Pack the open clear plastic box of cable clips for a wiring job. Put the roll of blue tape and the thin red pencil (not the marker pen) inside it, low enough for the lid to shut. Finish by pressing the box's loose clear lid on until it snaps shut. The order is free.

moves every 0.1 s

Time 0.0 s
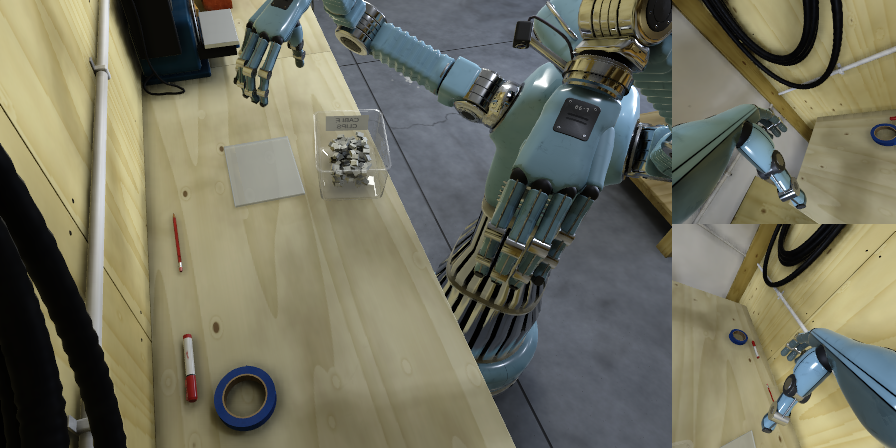C551 R475636446500600500451500413108t516523626i525655627m507655627r489656622l472656603e515650515 L550607337500600500549500587108t516477626i525345627m506345627r489344622l472344603e628609376

R501500500 L501500500
hold
Rr500488503l500497502
R500499500r499453501l502470515
Ri501500500r500421478l507428508
Rr501423450l509412473
Rr501454452l505438449
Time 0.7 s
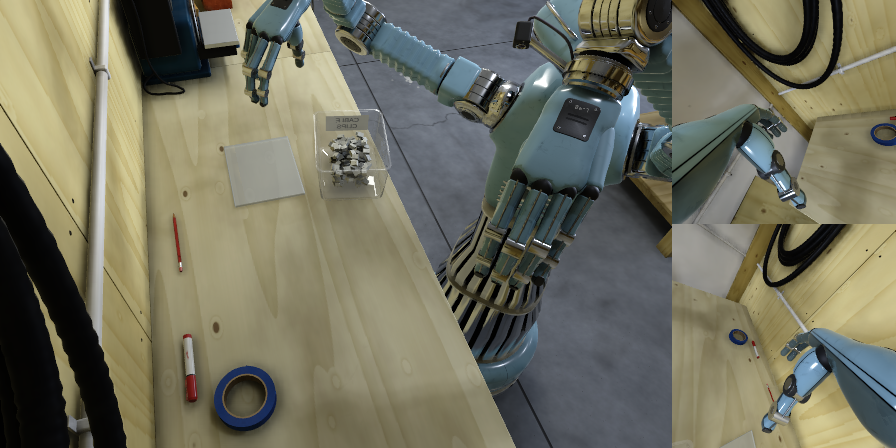C551 R475636446500600500451500413108t516523626i526655627m507655627r488578603l478586612e515650515 L550608337500600500549500587108t516477626i525345627m506345627r489344622l472344603e628609376

Rr502485470l502475456
Rr501498492l501496480
Rt500500499r501499497l502500496
Rr500500498l502500497
Rl501500497
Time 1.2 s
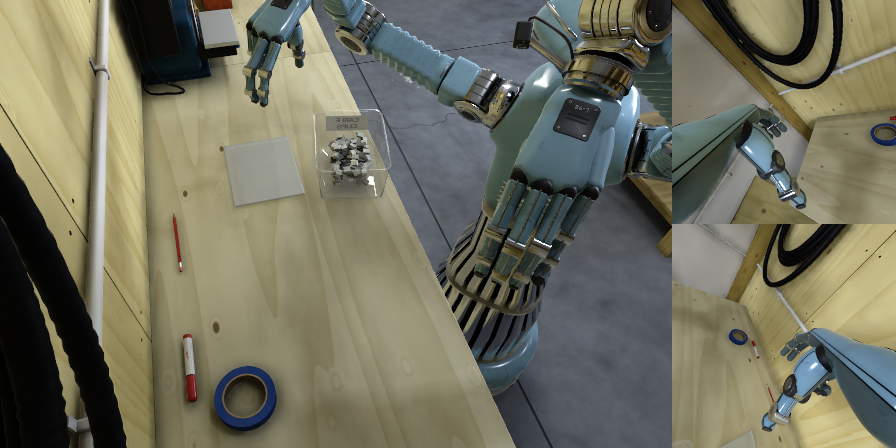C551 R475636446500600500451500413108t516524626i526655627m507655627r490563572l479560567e515650515 L550607337500600500549500587108t516477626i525345627m506345627r489344622l472344603e628609376

R501497501t500499500 L500497501
R501492501l501500497e497496497 L501491501e495497500
R501484501e496490496 L502483502e494492500
R502478501e498482498 L501477501e494486503
R502474501e499477498 L501474501e492482508
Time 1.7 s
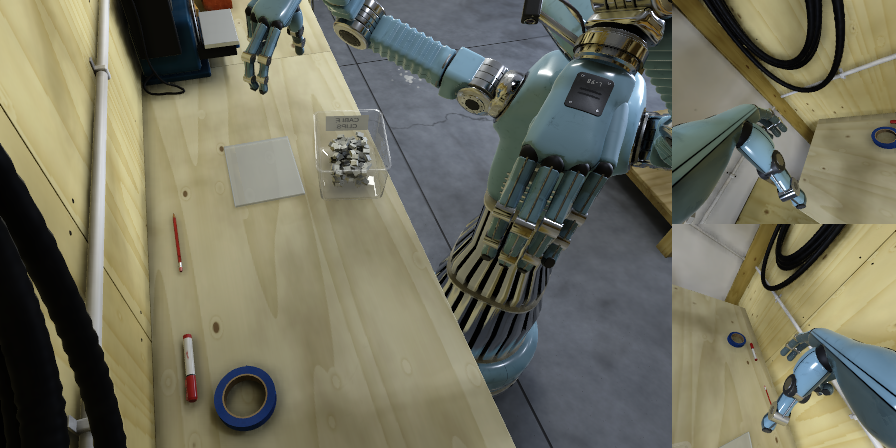C551 R475628446500600500451500413108t516523626i526655627m507655627r490563571l479560564e514645514 L550599338500600500549500587108t516477626i525345627m506345627r489344622l472344603e625605377

R501471500e499475497 L501472500e492479510
R500474500e500476498 L500474500499500500500e495479509
R500478500e500479500 L500478499e497481506
R500479500e500480501 L501479499e497482505
R501478499e500480500 L500479500e496482506
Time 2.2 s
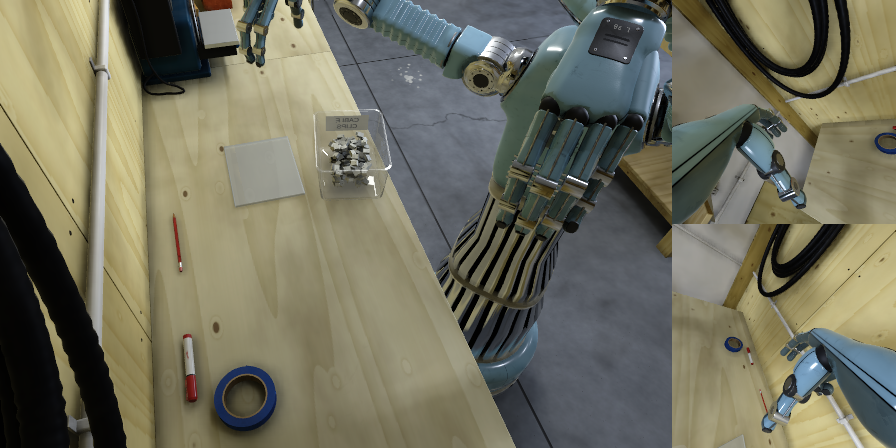C551 R475615446500600500451500413108t516523626i526655627m507655627r490563571l479560564e514632513 L550586338500600500549500587108t516477626i525345627m506345627r489344622l472344603e622594382

R501479499e500480500 L500480500e496482505
R500480500e500481500 L500481499e497482505
R500481500e499483499 L500482499e497483504
R500484499e498486499 L500485499500500500500e497486500
R500490499e497492498 L500490499e498492495
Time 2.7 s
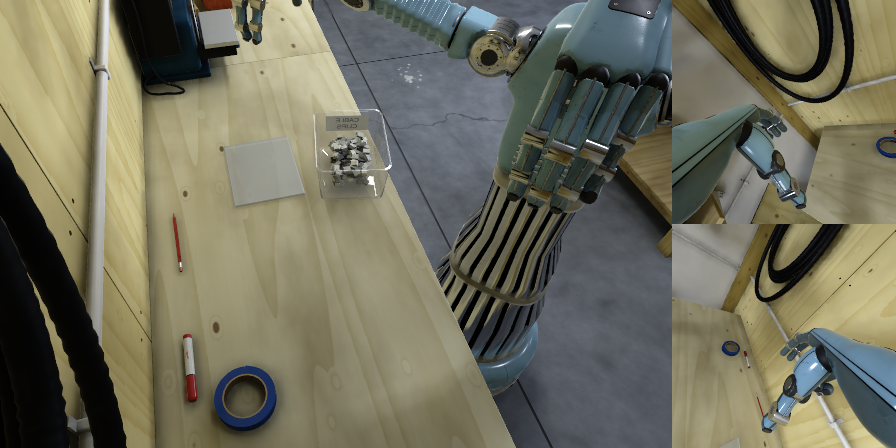C551 R475605446500600500451500413108t516523626i526655627m507655627r490563571l479560564e513622512 L550576337500600500549500587108t516477626i525345627m506345627r489344622l472344603e620585384

Re496499497 L500497499e497499495
hold
hold
hold
hold
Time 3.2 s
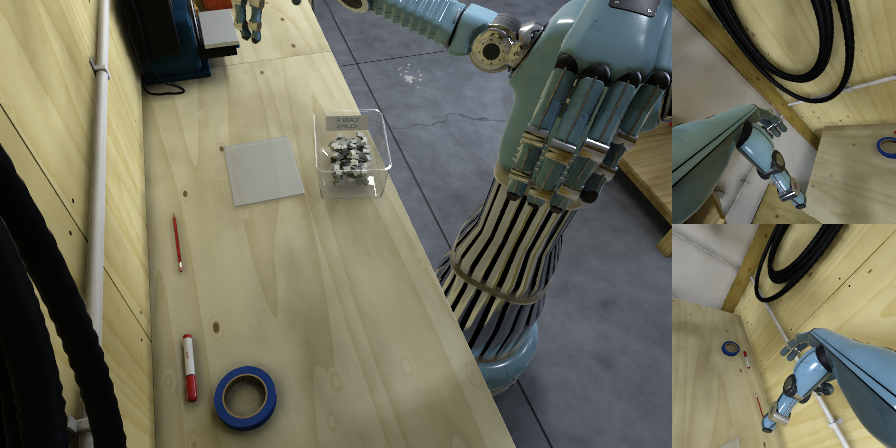C551 R475605446500600500451500413108t516523626i526655627m507655627r490563571l479560564e512622511 L550576337500600500549500587108t516477626i525345627m506345627r489344622l472344603e620585383

R501500499
R497503498500501500500
R491510495500503498500
R484518491499506496500e495512494
R478527485499508496500e492519489
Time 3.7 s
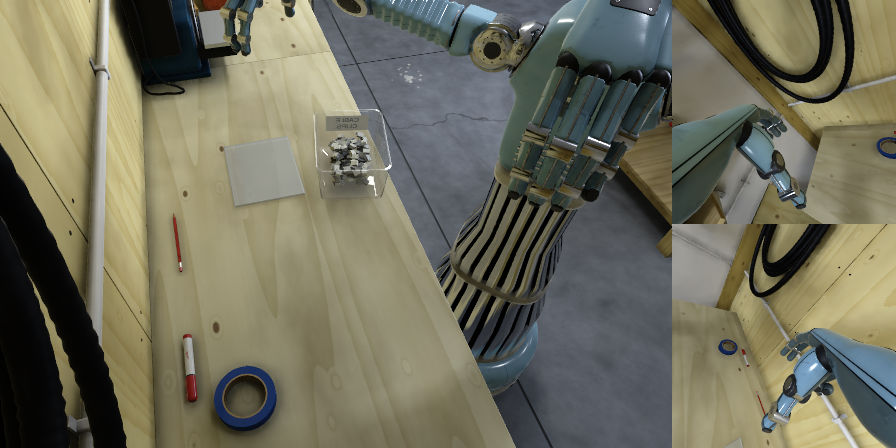C551 R470611443504600499445502416108t516523626i526655627m507655627r490563571l479560564e511624510 L550576337500600500549500587108t516477626i525345627m506345627r489344622l472344603e620585383

R474537477499509495500e491524486
R473545470499510495500e491527484
R476550461500509496500e490528477
R480553452501508497500e490529471
R487554443501506499500e492529469
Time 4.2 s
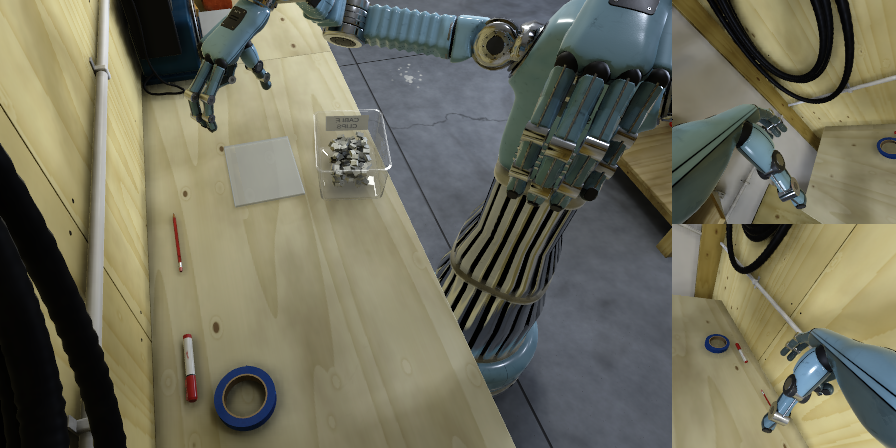C551 R457637422513599499433508426108t516523626i526655627m507655627r490563571l479560564e506637499 L550576337500600499549501587108t516477626i525345627m506345627r489344622l472344603e620585383

R496552437501504501500e494527467 L501500499501500500500
R505547433500502502500
R513540432500499504500
R519533434499497506500e500518465
R523525439499496507500e501512468
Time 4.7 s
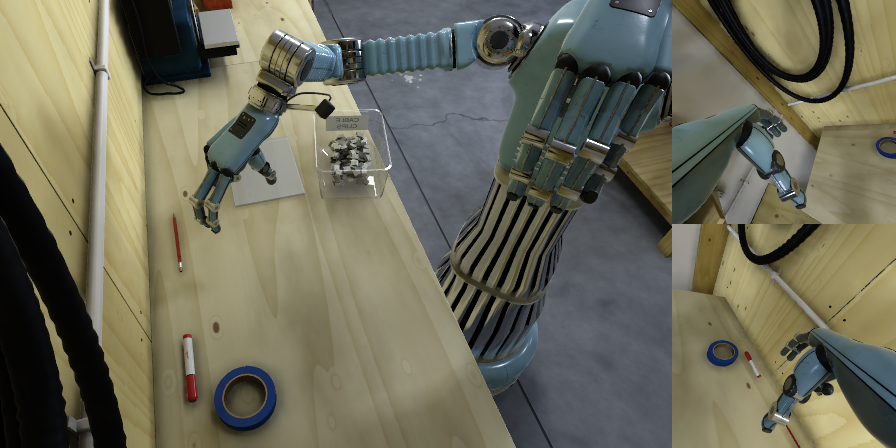C551 R462660387507600501433506426108t516523626i526655627m507655627r490563571l479560564e504648479 L550576337500600500549500587108t516477626i525345627m506345627r489344622l472344603e620584383

R525519448499496506500e502509472
R522513460498496505500e503508478
R517508473498497504500e502504486
R510503486
R504500495
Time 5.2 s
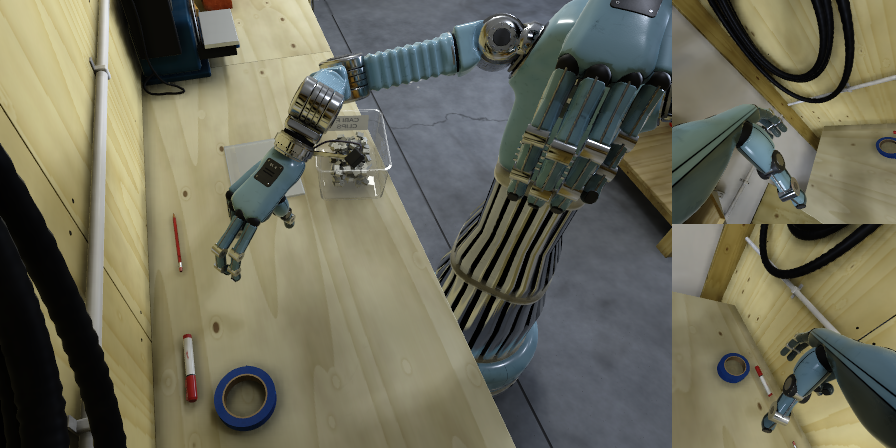C551 R471665371500600500436500423108t516523626i526655627m507655627r490563571l479560564e505651468 L550576337500600500549500587108t516477626i525345627m506345627r489344622l472344603e620584383

L501499500
R500500500
hold
R500505496t500507500i500492500m500492500
R499519482t500509502i500488500m500488500 L501500501
R497533469t500511500i500488500m500488500
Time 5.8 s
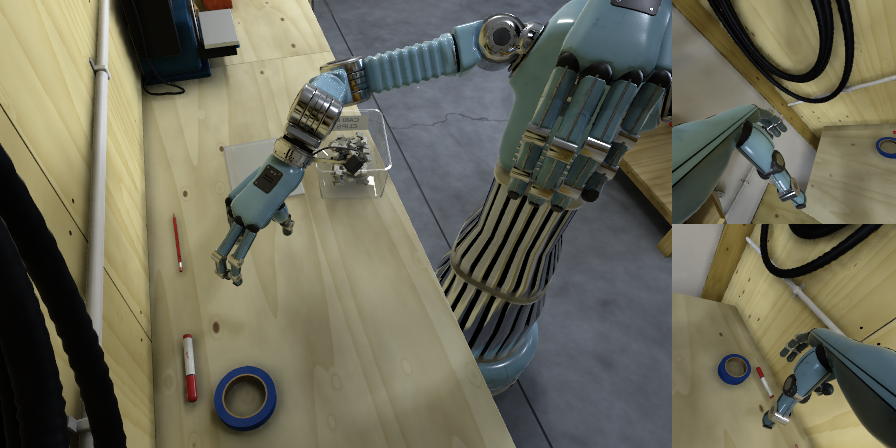C551 R470669368500600500436500423104t516528627i526648628m506648627r490563571l479560564e506653465 L550576337500600500550500587108t516477626i525345627m506345627r489344622l472344603e620584383

R497538463t500510500i500488500m500488500
R497538463t500512500i500488500m500488500
R497537464499500501500i500488500m500488500
R497538465i500488500m500488500
R498540467t500505498i500488500m500488500
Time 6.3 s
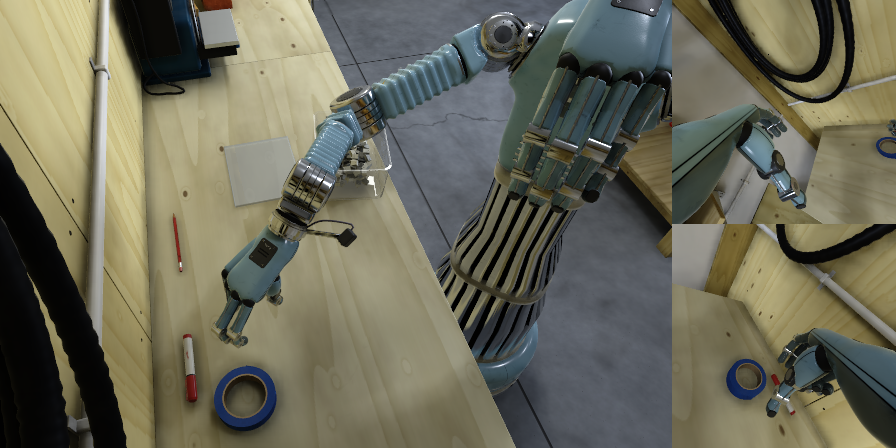C551 R468689348501600501437501423072t516541628i526629627m506630627r490563571l479560564e513660448 L550576337500600500549500587108t516477626i525345627m506345627r489344622l472344603e620584383

R498541472499500501500t500507500i500489500m500488500
R498542480t500512500i500495500m500495500
R499544489t500512500i500496500m500496500
R500544496t500512499
R500538499t500501500i500496500m500496500l501500499
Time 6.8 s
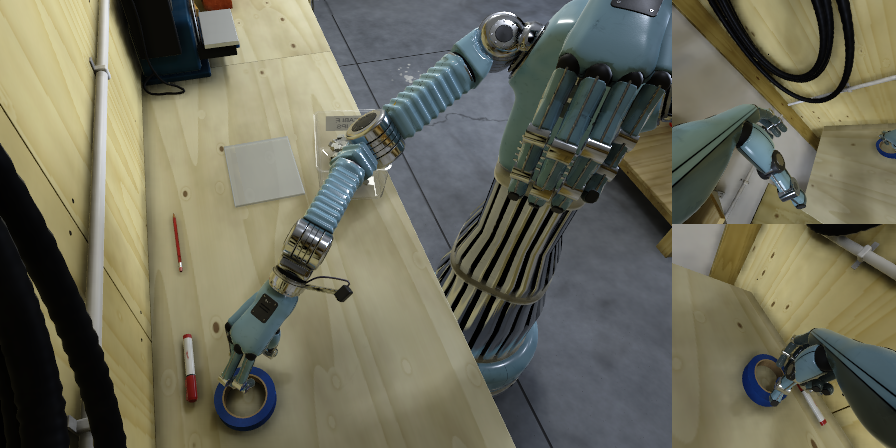C551 R468713338501600500437501423047t516556628i526619627m506619627r490563571l479560564e521666437 L550576337500600500549500587108t516477626i525345627m506345627r489344622l472344603e620584383

R500522500t500501500i500499500m500499500
Rt500502500
Ri500501500
R500499501i500501500
R500500501
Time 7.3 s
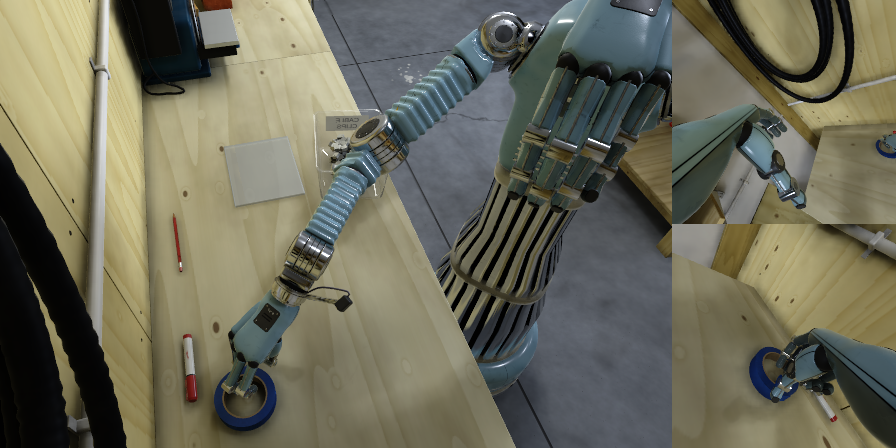C551 R468719338500600500437500423042t516559627i526618627m506618627r490563571l479560563e523668436 L550576337500600500550500587108t516477626i525345627m506345627r489344622l472344603e620584383

R500502501
R500504500
R500505500
R500504500
R501505501
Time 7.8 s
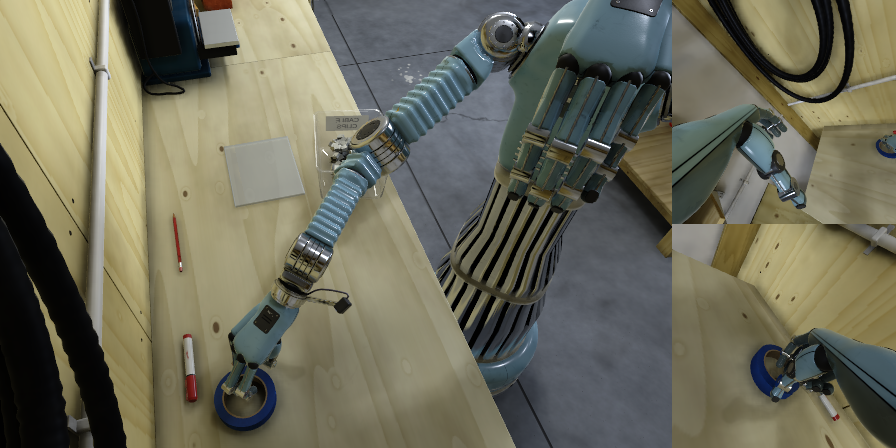C551 R467721338500600500436500423042t516560627i526618627m506618627r490563571l479560563e524668436 L550576337500600500549500587108t516477626i525345627m506345627r489344622l472344603e620584383

R501505501
R501505501
R501505500
R500505500
R500505500
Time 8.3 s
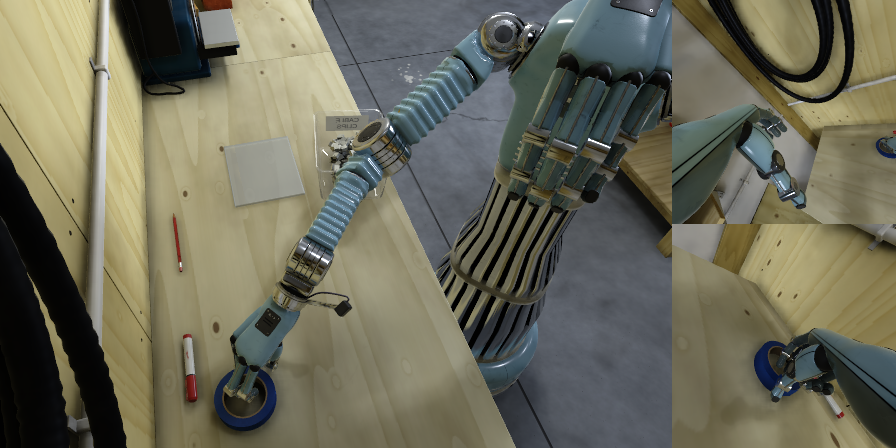C551 R468724338500600500437500423042t516560627i526618627m506618627r490563571l479560563e524669435 L550576337500600500549500587108t516477626i525345627m506345627r489344622l472344603e620584383

R500505501
R500505501
R500504501
R501504501
R501505501
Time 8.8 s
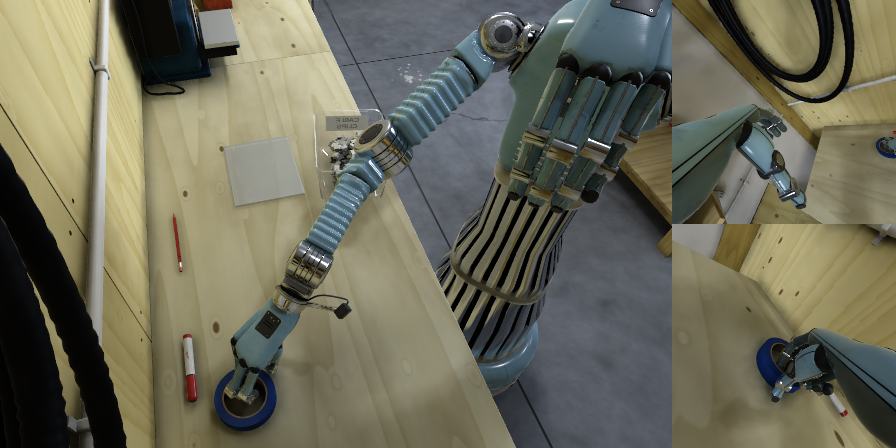C551 R468727339500600500437500423042t516560627i526618627m506618627r490563571l479560563e525670435 L550576337500600500549500587108t516477626i525345627m506345627r489344622l472344603e620584383

R500505500
R500505500
R501505500
R501507501
R501509501
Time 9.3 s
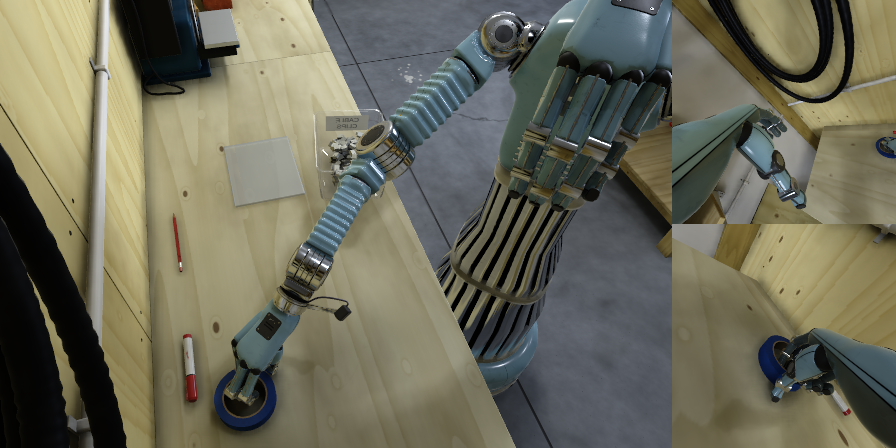C551 R468728339500600499437499423041t516560627i526617627m506618627r490563571l479560563e526670434 L550576337500600500550500587108t516477626i525345627m506345627r489344622l472344603e620584383

R500500500i500501501
hold
Ri500501501m501501500
hold
R501501501
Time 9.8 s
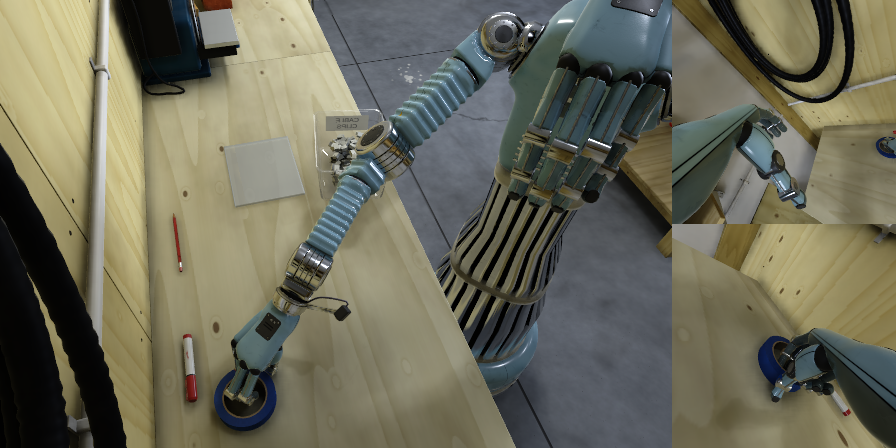C551 R467728339500600499437499423042t516560627i526618628m507618627r490563571l479560563e526670434 L550576337500600500549500587108t516477626i525345627m506345627r489344622l472344603e620584383

Ri500501500
R501501501t500504499i500495500m500495500
hold
Rt500505499
R501500501t500505499i500495500m500495500
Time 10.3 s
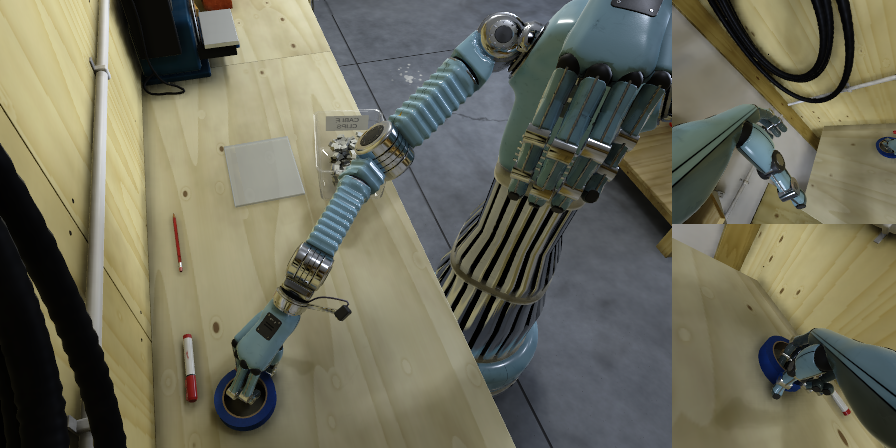C551 R468728339500600499437499423033t516565627i526614627m507614627r490563571l479560563e526670434 L550576337500600500549500587108t516477626i525345627m506345627r489344622l472344603e620584383

Rt500505502i500495500m500495500
Rt500505500i500495500m500495500
Rt500506499i500495500m500495500
Ri500495500m500495500
Rt500503500i500495500m500495500
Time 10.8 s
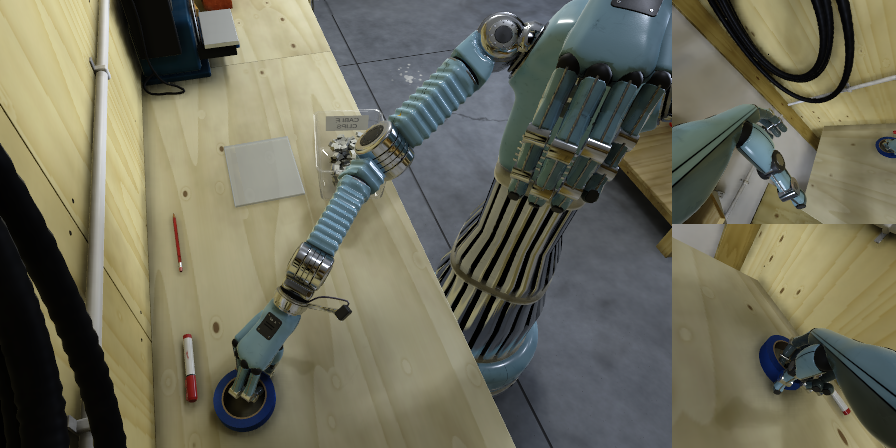C551 R468728339500600500437500423019t516572626i526607627m507607627r490563571l479560563e526670435 L550576337500600500549500587108t516477626i525345627m506345627r489344622l472344603e620584383

Rt500497501i500495500m500499500
Ri500495500
Rt500502499i499498499m499497499r500500499l501500499
Rt500511497i499496499m499493498r500500496l501500497
Rt501520493i498487497m499484496l501500496
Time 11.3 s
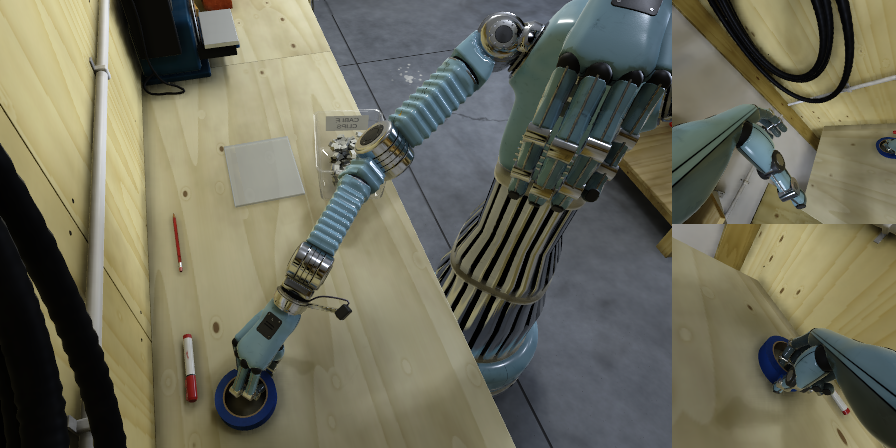C551 R468728339500600500436500423014t516573627i525603627m507603627r491563570l479560562e526670435 L550576337500600500549500587108t516477626i525345627m506345627r489344622l472344603e620584383

R500501500t501516493i499488497m500487497r500500496
Rt502516492i499488497m499487497r500500496l501500496
R501501501t502519491i498488497m499487496r500500496
R501500501t502519492r500500496l501500497
Rr499500496l501500497
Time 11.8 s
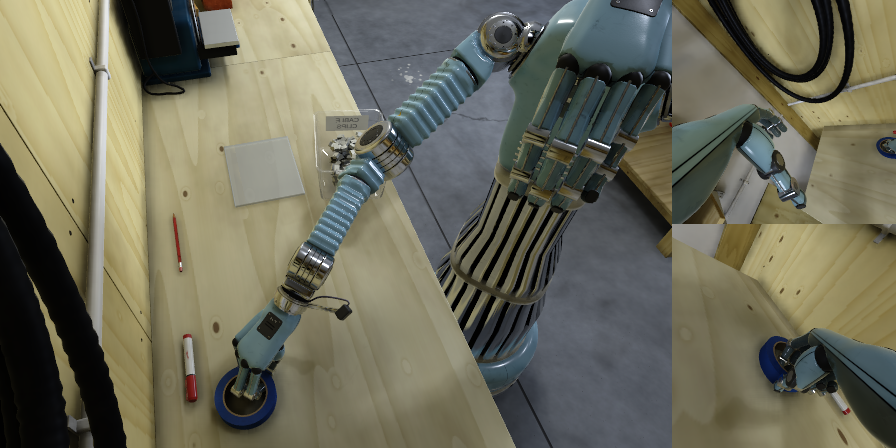C551 R468728339500600499436499423011t516574626i525600627m507601627r491563564l479561557e525670435 L550576337500600500549500587108t516477626i525345627m506345627r489344622l472344603e620584383

R501499501t502516494i498490498m499489497r499500496l500500497
Rl500500497
Rr500501497l500501497
hold
hold
Rr499502498l500501498
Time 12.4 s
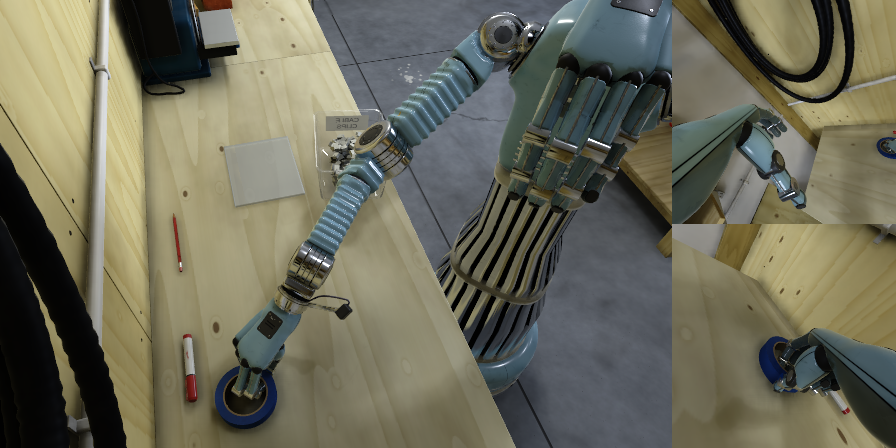C551 R468728339500600499437499423011t516573626i525600627m507601627r490564558l478562551e525671436 L550576337500600500549500587108t516477626i525345627m506345627r489344622l472344603e620584383

hold
hold
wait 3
R501477501
R501454501
R500443501
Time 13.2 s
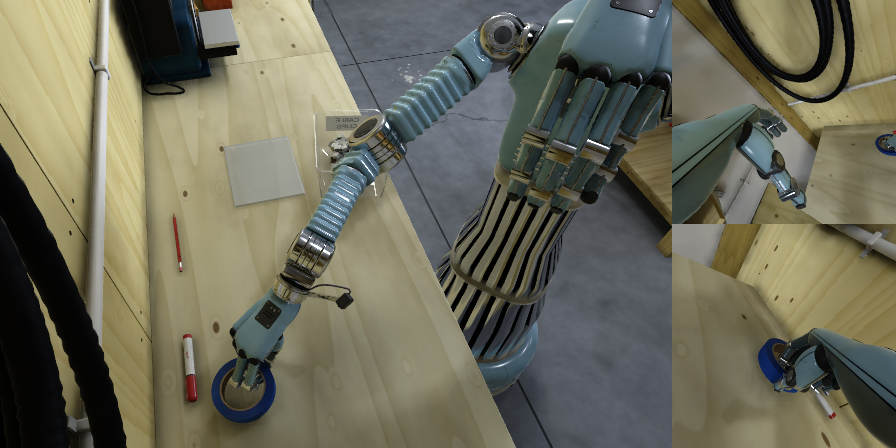C551 R468716340500600500436500423010t516574626i525601628m507601628r490565557l478563551e522669438 L550576337500600500549500587108t516477626i525345627m506345627r489344622l472344603e620584383

R501443503t502518492i498488496m499488495
R503445511500498500500
R504450521500497500500
R506462535501495500500
R507472545501494499500e481496548
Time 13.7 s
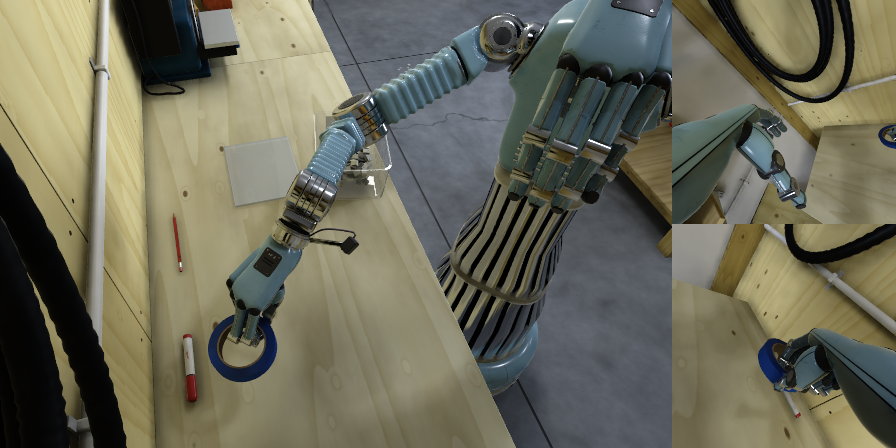C551 R470691351499600500441499420010t516575626i525601628m508601627r490565557l478563551e514663450 L550576337500600500549500587108t516477626i525345627m506345627r489344622l472344603e620584383

R508482551500493499500e483497555
R509487553500492499500
R510489554501492499500
R510490554501492499500
R510491554500492499500
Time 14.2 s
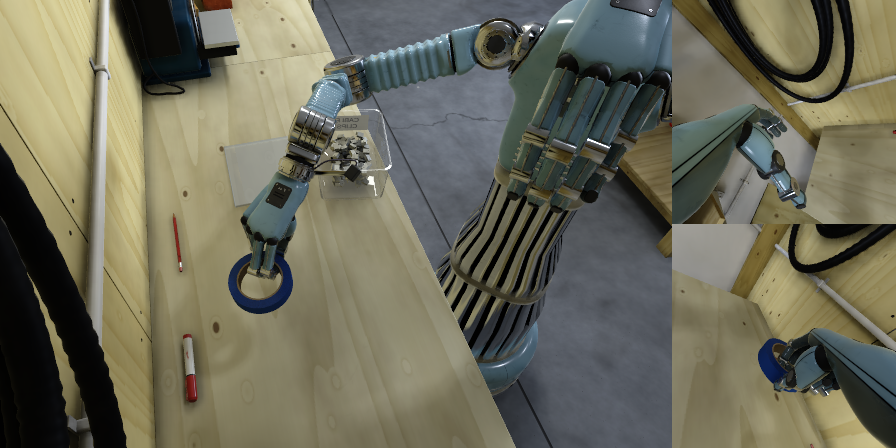C551 R474685380499600500452499412010t516575626i525601628m508601627r490565557l478563551e508661481 L550576337500600500549500587108t516477626i525345627m506345627r489344622l472344603e620584383

R511492554500492499500
R512493553501493499500
R513494553501493499500
R514495553501492499500t502517493m498487494
R515496553501492499500e522497548
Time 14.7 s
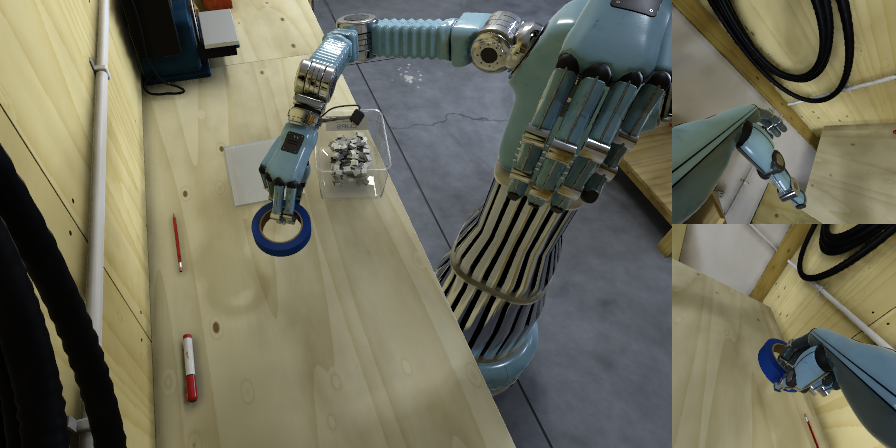C551 R481682409499600500465499406010t516574626i525601628m508601627r490565557l478563551e513654512 L550576337500600501549500587108t516477626i525345627m506345627r489344622l472344603e620584383

R516498552501493500500
R516501552501493500500
R517502552501493499500
R518503552501493499500
R519504552501493499500
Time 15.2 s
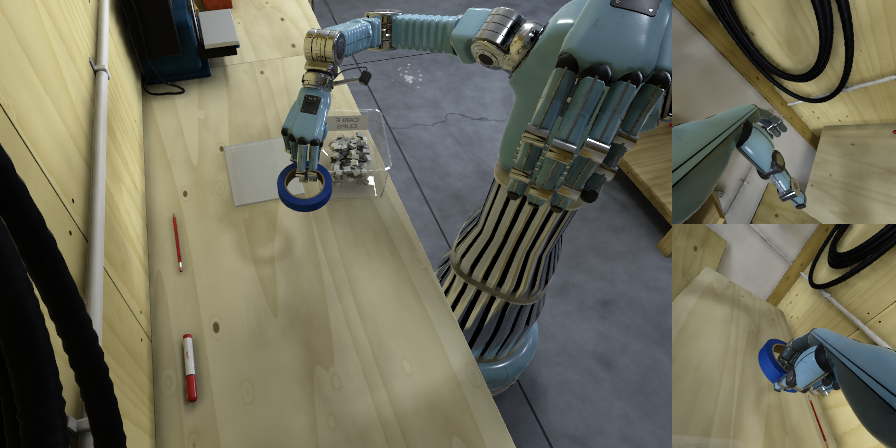C551 R489683437499600499477499403010t516574626i525601628m507600627r490565557l478563551e530661533 L550576337500600501550500587108t516477626i525345627m506345627r489344622l472344603e620584383

R519506551501493499500
R520507551501493499500
R521507551501493499500
R521507550501493500500
R521508550501493500500
